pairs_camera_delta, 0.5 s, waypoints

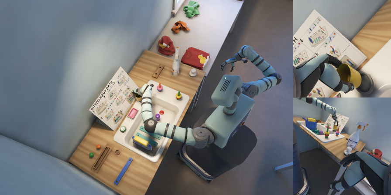R 653 -224 1635, -4 80 60, -97 -18 18, 56, tips 13 5 105, 18 73 105, 4 73 106. L -64 -20 1627, 8 47 88, 87 40 -29, 50, tips 12 -8 105, 17 -70 105, 3 -70 105. Base. Camera 1597, -8 -47 -88

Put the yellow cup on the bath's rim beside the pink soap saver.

R: position x=+0 y=+0 z=+0 rotation rx=+0.0 ry=+0.0 rz=+0.0 grip=+1 thumb thumb_x=+0 thumb_y=+0 thumb_z=+0 index index_x=+0 index_y=+0 index_z=+0 | L: position x=+4 y=+1 z=+2 rotation rx=+0.0 ry=-0.1 rz=-0.1 grip=-15 thumb thumb_x=+0 thumb_y=-14 thumb_z=-1 index index_x=+0 index_y=+9 index_z=-1 middle middle_x=+0 middle_y=+5 middle_z=-1 | base forward=+0 left=+0 turn_left=+0.0
